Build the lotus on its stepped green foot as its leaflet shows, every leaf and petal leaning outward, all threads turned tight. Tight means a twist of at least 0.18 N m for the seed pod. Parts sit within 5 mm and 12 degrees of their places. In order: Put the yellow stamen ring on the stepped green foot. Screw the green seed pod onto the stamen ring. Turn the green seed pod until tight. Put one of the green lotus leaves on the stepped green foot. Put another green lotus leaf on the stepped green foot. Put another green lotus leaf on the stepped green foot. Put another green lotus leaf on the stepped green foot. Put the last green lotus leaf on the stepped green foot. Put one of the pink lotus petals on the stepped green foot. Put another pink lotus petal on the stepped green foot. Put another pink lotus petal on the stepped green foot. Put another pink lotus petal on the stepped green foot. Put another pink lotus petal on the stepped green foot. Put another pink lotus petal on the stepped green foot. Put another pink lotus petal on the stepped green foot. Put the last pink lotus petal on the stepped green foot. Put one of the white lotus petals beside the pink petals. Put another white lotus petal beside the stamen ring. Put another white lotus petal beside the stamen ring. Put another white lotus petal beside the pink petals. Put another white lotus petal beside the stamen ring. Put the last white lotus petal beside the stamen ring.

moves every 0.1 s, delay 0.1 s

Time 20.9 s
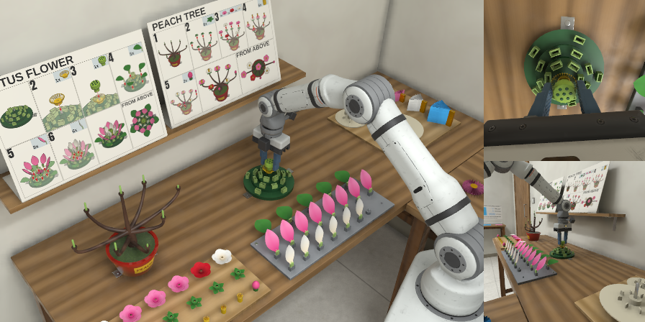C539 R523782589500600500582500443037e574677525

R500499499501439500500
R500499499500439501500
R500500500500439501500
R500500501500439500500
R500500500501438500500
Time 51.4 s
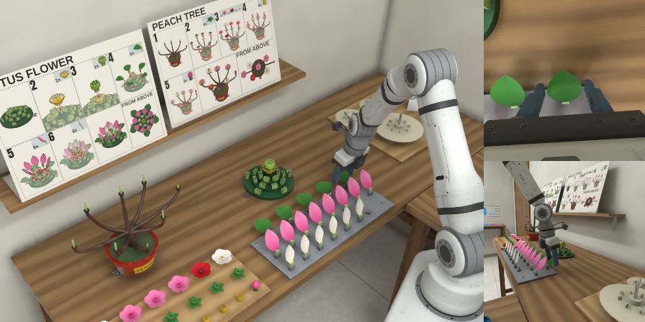C539 R581791586488598515577499564060e606658524

hold
R500500500500500500497
R500500500500500500497
R500500500500500500497
R500500500500500500497
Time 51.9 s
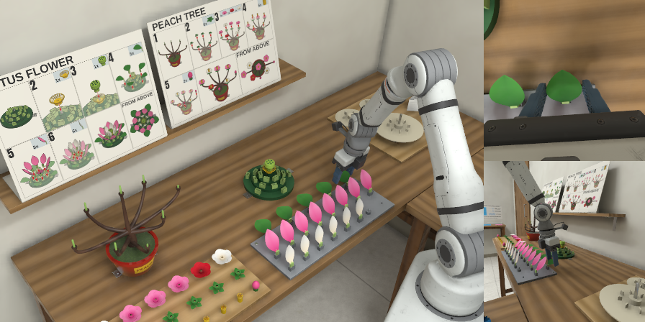C539 R581791586488598515577499564054e606658524

R500499500500500500497
hold
R500500500500500500497
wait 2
R500498500
R499491500500502500500
R496483501500505499500
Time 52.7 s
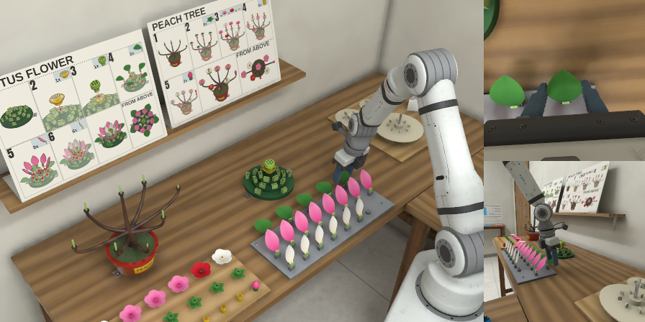C539 R581791586488598515576500564051e606658524

R488482504498518499500
R479487507496531498500
R473493510496542498500
R471495510497546498500
R469495510499549498500
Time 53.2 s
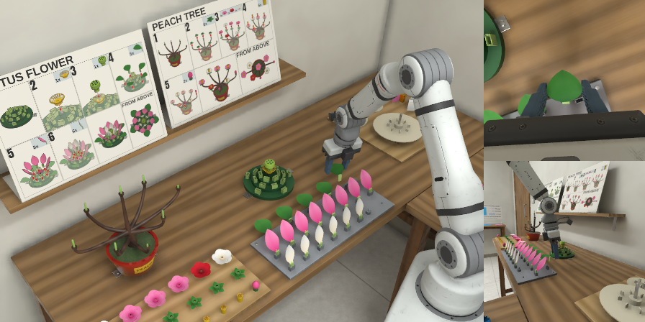C539 R574784589496599514595499532051e601658521

R468496510500550497500
R467497511502552497500
R467498511504552497500
R468500511506552497500
R468501511507551496500
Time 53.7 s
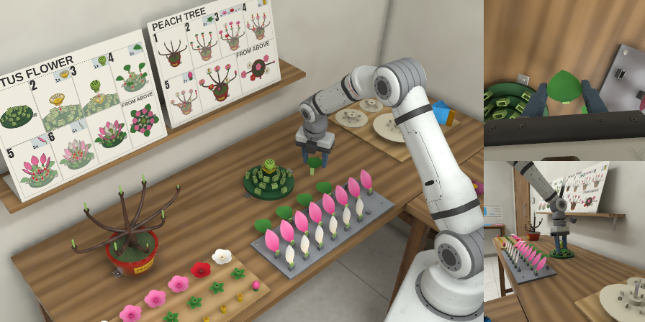C539 R560783593511599513590495457051e588666524

R473505509507542496500
R480508506506531497500
R490508503504517499500
R496503501502507500500
hold
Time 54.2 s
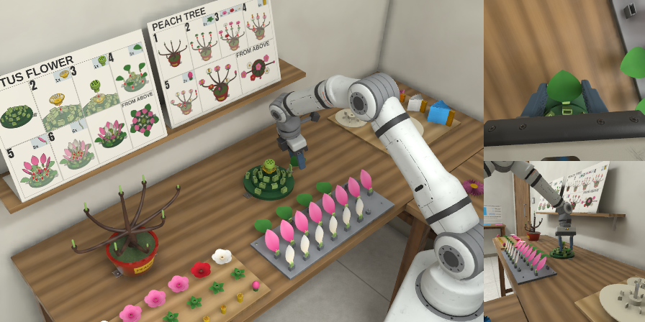C539 R547785598525596510540499408051e578678528

hold
hold
R500502501500500502500
R500504501500501503500
R500507501
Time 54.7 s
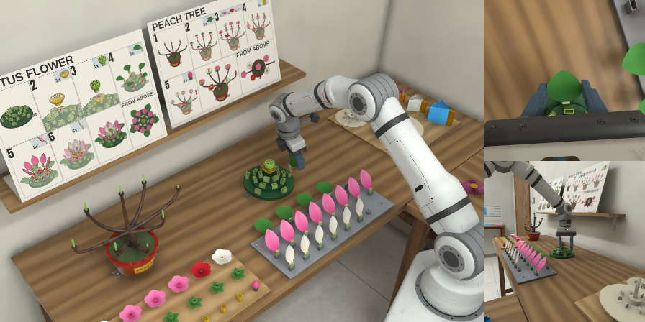C539 R546786598524597511538501407051e578678528

R500509500
R499511499
R499511499
R499508500
hold
